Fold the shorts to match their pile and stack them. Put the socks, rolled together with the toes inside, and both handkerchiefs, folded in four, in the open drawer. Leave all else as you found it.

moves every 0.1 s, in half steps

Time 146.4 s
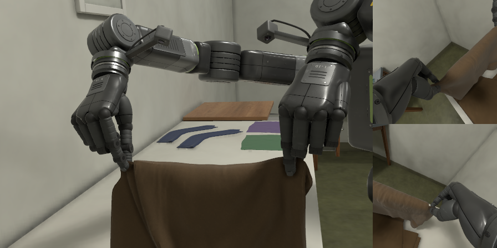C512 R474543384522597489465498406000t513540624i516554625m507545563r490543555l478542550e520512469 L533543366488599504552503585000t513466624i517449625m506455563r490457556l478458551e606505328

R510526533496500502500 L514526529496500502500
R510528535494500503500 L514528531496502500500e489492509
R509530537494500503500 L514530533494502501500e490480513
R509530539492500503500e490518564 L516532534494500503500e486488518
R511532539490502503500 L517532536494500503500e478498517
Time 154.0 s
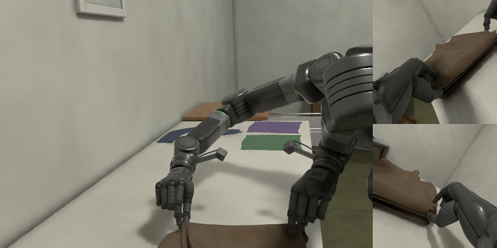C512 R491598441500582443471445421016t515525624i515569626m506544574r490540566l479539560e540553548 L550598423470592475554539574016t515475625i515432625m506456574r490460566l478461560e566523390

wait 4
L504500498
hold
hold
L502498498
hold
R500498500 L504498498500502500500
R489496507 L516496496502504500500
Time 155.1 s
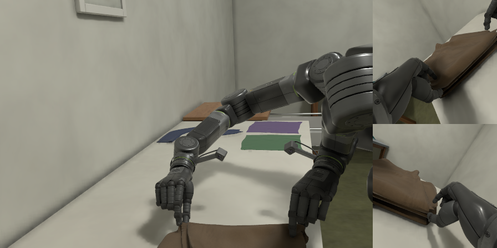C512 R491598441500582443471445421016t515525624i515569626m506544574r490540566l479539560e540553548 L551598423470592475555539574016t515475625i515432625m506456574r490460566l478461560e566523390

R476494515 L530494494504506500500
R468490520502502500500 L537490491506508499500e501486492
R468488520504502500500 L537488491506510499500
R471484514508500499500 L527484493506510497500
R477480507512502497500 L517482494507508495500e505494473
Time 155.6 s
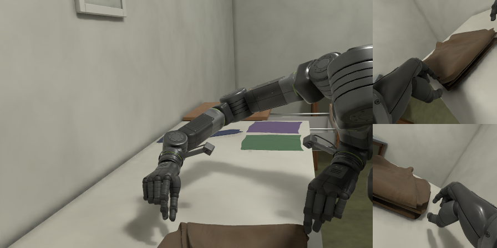C512 R483595446501584446470449420016t515525624i515569626m506544574r490540566l479539560e539552547 L559595421469593482561534571016t515475625i515432625m506456574r490460566l478461560e567520387

R480472500518504496500 L507476491509508493500e507490457
R484464498522504497500 L503472492509508491500e508486449
R487456496524504497500 L501464492509508489500e511492442
R487448494524504497500 L501460492509508489500e515496440
R489444491524506497500 L501458490509508491500e518476447
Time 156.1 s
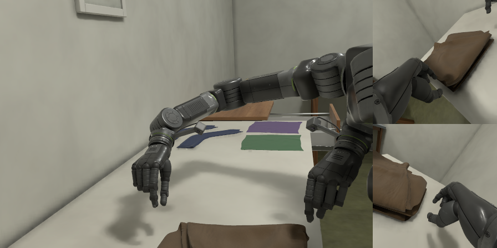C512 R478585445502593464466466412016t515525624i515568626m506544574r490540566l479539560e533542544 L559587420477597492569522569016t515475625i515432625m506456574r490460566l478461560e569518373

R492442487522506497500 L501456488509508491500e520458453
R494442487520504498500 L501454490509508491500e523454455
R496442484518504498500 L501454490507508491500e525448461
R496442482516504498500 L499456490507506493500e525442473
R500452484514504498500e488492485 L501464492505504493500e523456475
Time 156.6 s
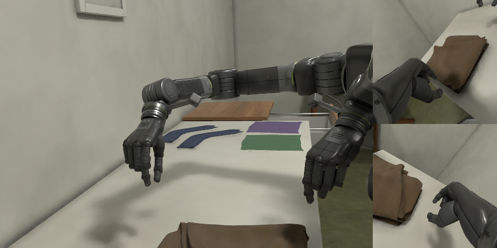C512 R476572443502598478461481410016t515525624i515568626m506544574r490540566l479539560e528533538 L559576418484599500574513566016t515475625i515432625m506456574r490460566l478461560e576505362

R501474490510502499500e488492485 L501480496e512482484
L502488498e503494496
R502496500 Le500496500
hold
hold
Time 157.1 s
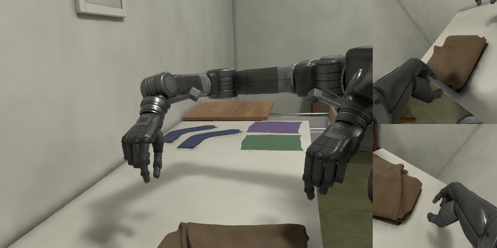C512 R476569442503598482461485409016t515525624i515568626m506544574r490540566l479539560e526532536 L559574417486599501575510565016t515475625i515432625m506456574r490460566l478461560e578503360

hold
hold
R504500498
hold
R504498498
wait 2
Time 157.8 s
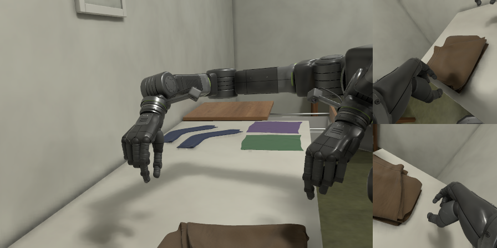C512 R476569441503598482461485409016t515525624i515568626m506544574r490540566l479539560e526532536 L559574417486599501575510565016t515475625i515432625m506456574r490460566l478461560e578503360

hold
B499498499
B495493494
B490485488
B484476481
B479468475
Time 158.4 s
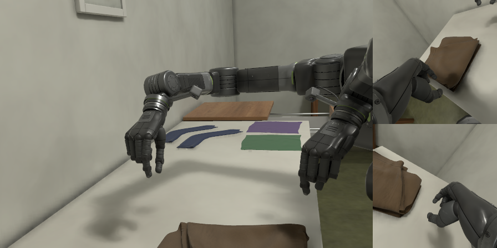C512 R477569452502598483458485411016t515525624i515568626m506544574r490540566l479539560e530532547 L559574425486599502577510563016t515475625i515432625m506456574r490460566l478461560e576502369

B475461469
R502498504 L500498504500500500500 B471456465
B467451461
B463447457
B462445455
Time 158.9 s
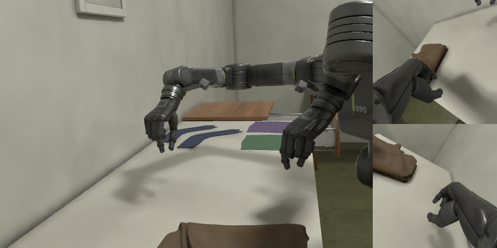C512 R483569502500598482446485417016t515525624i515568626m506544574r490540566l479539560e548532587 L560574464486599504585510552016t515475625i515432625m506456574r490460566l478461560e570503405

B460442453
B460442453
B460442453
B462445455
B464448458
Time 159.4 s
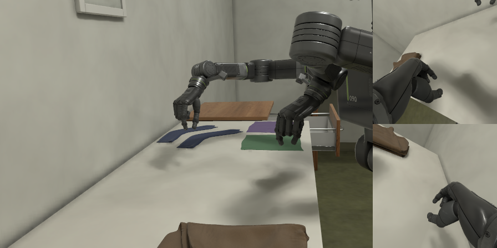C512 R500569563497598482433485428016t515525624i515568626m506544574r490540566l479539560e579532636 L570574513487599506593510537016t515475625i515432625m506456574r490460566l478461560e569503452

B467451461
B470456464
B474461469
B479468474
B484476481
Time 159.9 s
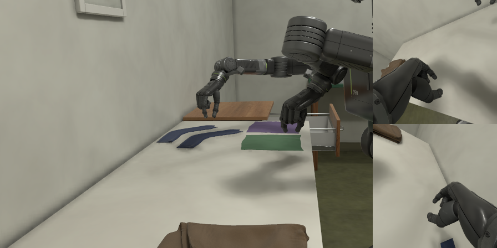C512 R520569605494598483424484437016t515525624i515568626m506544574r490540566l479539560e606532667 L583574546488599507596510525016t515475625i515432625m506456574r490460566l478461560e574503486

B489484487
B495492494
B500496497
B502492495
B504484490
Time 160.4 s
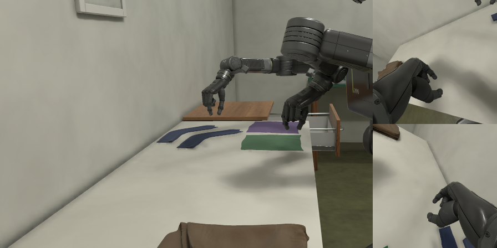C512 R524569613494598483423485439016t515525624i515568626m506544574r490540566l479539560e612532674 L585574553488599508597510522016t515475625i515432625m506456574r490460566l478461560e575503494

B505475484
B506467480
B506459475
B507454472
B508449468
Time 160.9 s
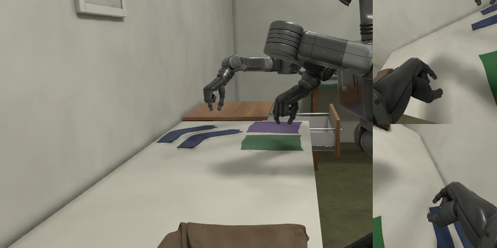C512 R527569643493598484418485445016t515525624i515568626m506544574r490540566l479539560e620532696 L583574578489599509598510514016t515475625i515432625m506456574r490460566l478461560e568503520

B510445466
B510441464
B510439462
B510438461
B510438461
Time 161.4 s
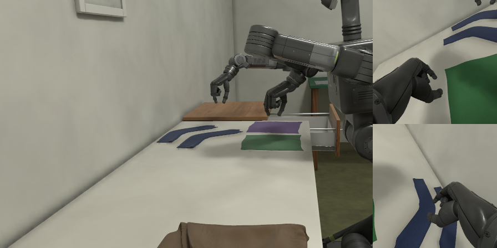C512 R537569692491598485411485457016t515525624i515568626m506544574r490540566l479539560e637532731 L584574620490599510599510501016t515475625i515432625m506456574r490460566l478461560e562503564

B510439462
B509441463
B509443465
B509448468
B508453471
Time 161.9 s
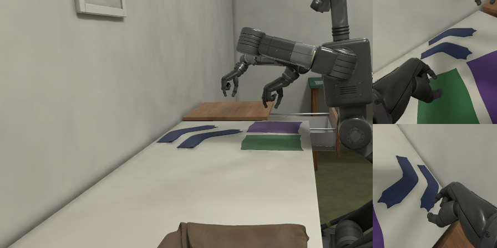C512 R554569738489598486406485469016t515525624i515568626m506544574r490540566l479539560e657532764 L591574661491599511599510488016t515475625i515432625m506456574r490460566l478461560e561503608

B507459474
B506465478
R501496496500500500500 B505473483
B503481488
B502488493
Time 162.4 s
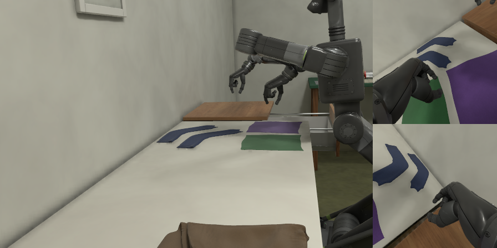C512 R565569763488598486404485476016t515525624i515568626m506544574r490540566l479539560e671532781 L597574683492599512598510480016t515475625i515432625m506456574r490460566l478461560e563503632

hold
hold
hold
hold
hold
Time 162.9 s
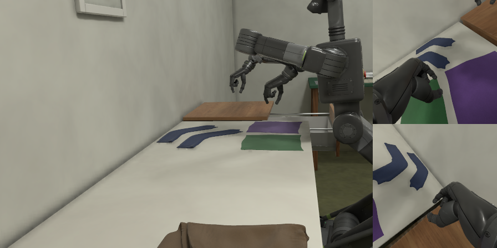C512 R566569764488598487404485476016t515525624i515568626m506544574r490540566l479539560e672532782 L597574683492599512597510480016t515475625i515432625m506456574r490460566l478461560e563503634

hold
hold
hold
R497498494502500500500t500499500i500501499 L477498495t500501500i500499500
R493500491502498498500t500498500i500502499 L453498494498502498500i500498500
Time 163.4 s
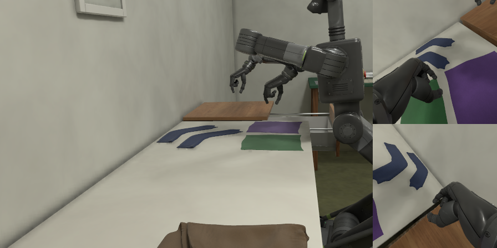C512 R566569764488598487404485476016t515525624i515568626m506544574r490540566l479539560e672532782 L596574684492599512597510480016t515475625i515431625m506456574r490460566l478461560e563503633

R491502489504498498500i500502500 L439500493
R488502487504498498500 L433500492498502498500t500501500
R488504485504498498500 L431500492498502498500
R488504485504498498500 L426500491498502498500e486498435
R486506484506496497500 L420502492498502498500
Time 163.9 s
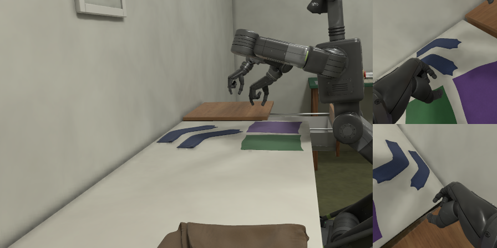C512 R563571762490599490404488474019t515523624i516571626m506544574r490540566l479539560e667532782 L578575682495599509597507478019t515477625i515430625m506456574r490460566l478461560e557503615

R482508482505496495500 L416504490496502499500
R479510480503498496500 L412504491496502499500
R477512479503498496500 L408506489496502499500e493510446
R477514479506496497500 L406506489498502498500e496508450
R475512477506496497500 L406508487498502498500e497512458
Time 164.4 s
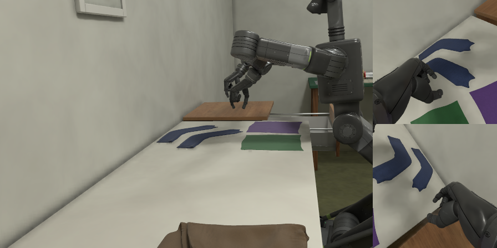C512 R557574757494600493405493471019t515523624i516571626m506544574r490540566l479539560e659533780 L554577680497600506597504476019t515477625i515430625m506456574r490460566l478461560e555505600

R475514475506496497500 L404510488498502498500e498512466
R472516471505496495500 L402510488496502499500
R471518473505498495500 L402510488496502499500
R468516472505498495500 L402512488496502499500
R470516471506496497500 L404512488498504498500
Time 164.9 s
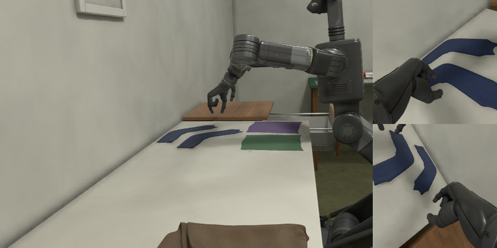C512 R551579752498600497405497468019t515523624i516571626m506544574r490540566l479539560e649534776 L531580678499600502596501474019t515477625i515430625m506456574r490460566l478461560e554509593

R468516470504496498500 L402512488498504500500e496516502
R466518470 L400512486e497514506
R464520466502500500500 L397514484e496518513
R461520462 L399516482
R457518459 L399520482
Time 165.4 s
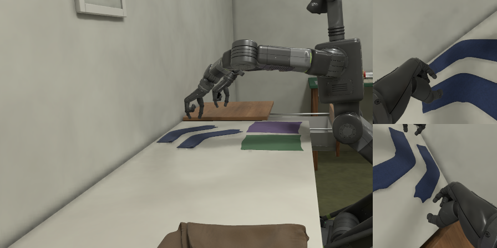C512 R540585743500600500406500466019t515523624i516571626m506544574r490540566l479539560e638536770 L501584673500600500596500472019t515477625i515430625m506456574r490460566l478461560e553514595

R457520463e454504467 L406522485
R461522464 L416524488
R468524472 L431526492
R473528477 L445530495
R478532485 L460532501
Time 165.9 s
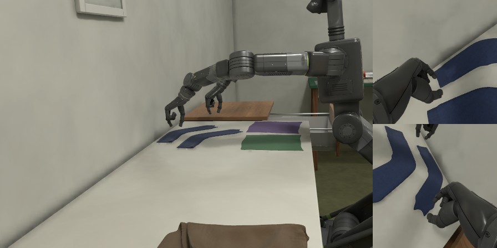C512 R530592734500600500406500466019t515523624i516571626m506544574r490540566l479539560e628538763 L479592670500600500596500472019t515477625i515430625m506456574r490460566l478461560e552524603

R484536488 L470536504
R491546491 L481546506
R493548495 L488548503
R498534496 L496534502
hold
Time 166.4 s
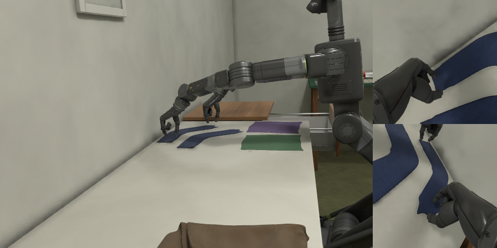C512 R527603732500600500406500466019t515523624i516571626m506544574r490540566l479539560e625544758 L474603671500600500596500472019t515477625i515430625m506456574r490460566l478461560e553534611

hold
hold
hold
hold
R502498502
R502496504 L504496501
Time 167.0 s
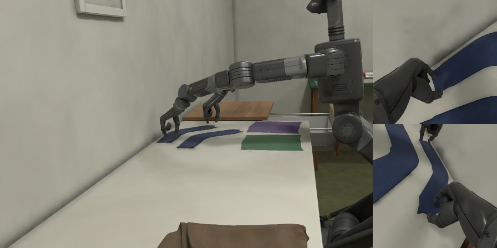C512 R527603732500600500406500466019t515523624i516571626m506544574r490540566l479539560e625544758 L474603671500600501596500472019t515477625i515430625m506456574r490460566l478461560e553534611

hold
hold
hold
R502504498 L504504500
R502512498 L504510500500498498500
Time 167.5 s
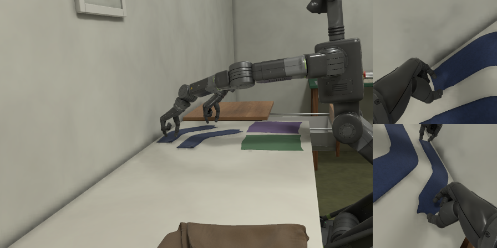C512 R527603733500600500406500466019t515523624i516571626m506544574r490540566l479539560e625544758 L474604672500600500596500472019t515477625i515430625m506456574r490460566l478461560e553534611

R504516498 L504514501
R504514498 L504512501498500500500
R502508498 L506508501
hold
hold
hold
